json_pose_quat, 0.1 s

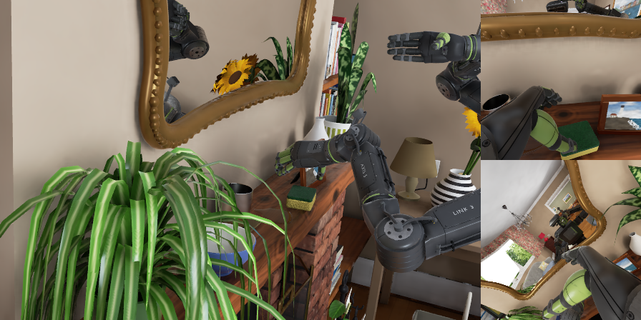R 380 -23 440, 44 89 -8, 90 -44 -3, 96, tips 15 -12 123, 21 106 124, 4 106 125, -13 107 122, -28 104 102. L 590 55 102, 29 -53 -79, -95 -23 -20, 85, tips 15 3 125, 21 -97 125, 4 -96 125, -13 -97 122, -27 -93 108. Camera 176 1538 581, 35 -89 -29, -92 -39 9
{"right": {"position": [0.380, -0.023, 0.440], "rotation": [0.366, -0.629, -0.379, -0.571], "gripper": 0.096, "thumb": [0.015, -0.012, 0.123], "index": [0.021, 0.106, 0.124], "middle": [0.004, 0.106, 0.125], "ring": [-0.013, 0.107, 0.122], "little": [-0.028, 0.104, 0.102]}, "left": {"position": [0.590, 0.055, 0.102], "rotation": [0.116, 0.724, -0.610, 0.300], "gripper": 0.085, "thumb": [0.015, 0.003, 0.125], "index": [0.021, -0.097, 0.125], "middle": [0.004, -0.096, 0.125], "ring": [-0.013, -0.097, 0.122], "little": [-0.027, -0.093, 0.108]}}

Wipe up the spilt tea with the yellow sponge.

{"right": {"rotation": [0.366, -0.629, -0.380, -0.571]}, "left": {"position": [0.586, 0.031, 0.091], "rotation": [0.121, 0.708, -0.634, 0.288], "middle": [0.004, -0.097, 0.125], "little": [-0.028, -0.097, 0.106]}}
